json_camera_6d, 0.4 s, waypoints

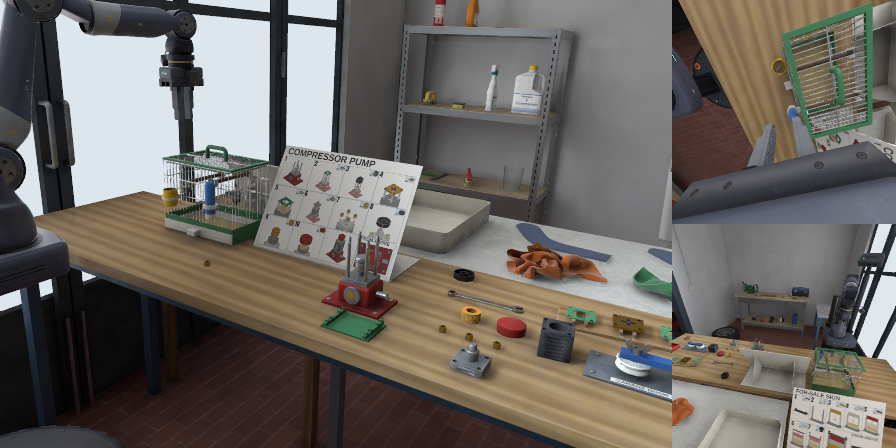R -400 -287 1464, -2 96 29, 52 -24 82, 26. Base. Camera 1362, 4 -95 -30
{"arm": {"position": [-0.400, -0.287, 1.464], "rotation": [-0.856, -0.169, 0.489, 0.517, -0.236, 0.823], "gripper": 0.026}, "base": [0.000, 0.000, 0.000]}

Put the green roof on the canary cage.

{"done": true}
